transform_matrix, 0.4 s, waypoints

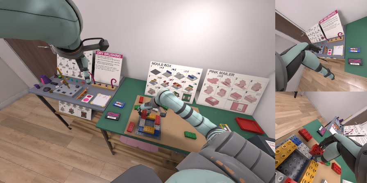R 378 -280 88, 0 0 -100, 70 72 0, 27, tips 13 18 105, 18 58 105, 3 58 105. L 475 -43 397, 0 0 -100, -100 0 0, 81, tips 13 10 103, 18 -89 104, 3 -90 105. Base. Camera 122 -47 595, 61 -41 -67, -52 -85 5
right matrix: -0.718 0.696 0.002 0.378 0.696 0.718 -0.005 -0.280 -0.005 -0.002 -1.000 0.088; gripper: 0.027; thumb: 0.013 0.018 0.105; index: 0.018 0.058 0.105; middle: 0.003 0.058 0.105
left matrix: 0.000 -1.000 0.000 0.475 -1.000 0.000 0.001 -0.043 -0.001 0.000 -1.000 0.397; gripper: 0.081; thumb: 0.013 0.010 0.103; index: 0.018 -0.089 0.104; middle: 0.003 -0.090 0.105
base: 0.000 0.000 0.000

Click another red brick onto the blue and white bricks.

right matrix: -0.724 0.690 0.005 0.376 0.690 0.724 0.004 -0.277 -0.001 0.006 -1.000 0.081; gripper: 0.012; thumb: 0.014 0.030 0.103; index: 0.018 0.050 0.103; middle: 0.003 0.054 0.104
left matrix: 0.000 -1.000 0.000 0.475 -1.000 0.000 0.001 -0.044 -0.001 0.000 -1.000 0.397
